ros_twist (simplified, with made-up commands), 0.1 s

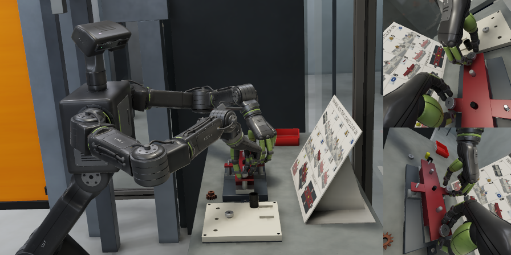R 487 -119 88, 0 0 -100, 61 79 -1, 26, tips 15 27 124, 24 67 125, 6 67 125, -10 41 61, -22 40 55. L 539 8 90, 1 1 -100, -53 85 0, 25, tips 14 -27 124, 24 -68 126, 6 -66 125, -10 -41 58, -22 -41 52. Base. Camera 525 -1689 703, -12 95 -28, 99 10 -7

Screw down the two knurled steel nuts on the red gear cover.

right_twist: {linear: {x: 0.006, y: 0.004, z: -0.003}, angular: {x: -0.01, y: 0.02, z: 1.59}}
right_gripper: {position: 0.026}
right_thumb: {thumb_x: 0.000, thumb_y: 0.000, thumb_z: 0.000}
right_index: {index_x: 0.000, index_y: 0.000, index_z: 0.000}
right_middle: {middle_x: 0.000, middle_y: 0.000, middle_z: 0.000}
right_ring: {ring_x: 0.000, ring_y: 0.000, ring_z: 0.000}
right_little: {little_x: 0.002, little_y: -0.002, little_z: 0.009}
left_twist: {linear: {x: 0.002, y: 0.003, z: 0.001}, angular: {x: 0.03, y: -0.06, z: 1.69}}
left_gripper: {position: 0.027}
left_thumb: {thumb_x: 0.000, thumb_y: 0.000, thumb_z: 0.000}
left_index: {index_x: 0.000, index_y: 0.000, index_z: 0.000}
left_middle: {middle_x: 0.000, middle_y: 0.000, middle_z: 0.000}
left_ring: {ring_x: 0.000, ring_y: 0.001, ring_z: 0.045}
left_little: {little_x: 0.008, little_y: 0.002, little_z: 0.025}
cmd_vel: {linear: {x: 0.000, y: 0.000}, angular: {z: 0.00}}
